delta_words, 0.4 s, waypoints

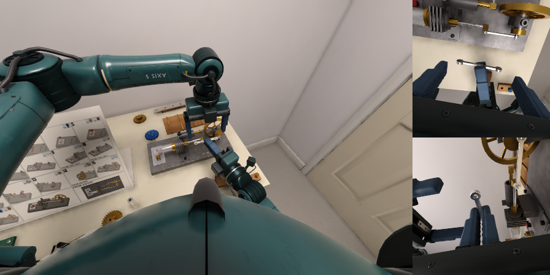R 7 422 331, -58 -7 81, -2 100 8, 5. L 2 373 341, 0 100 0, 97 0 25, 100. Base. Head 0 50. Camera 560, 0 77 64, 100 0 0

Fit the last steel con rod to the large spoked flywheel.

R right 1 tipleft 1 close 5 L down 1 tipaway 0 B515457499 E504498
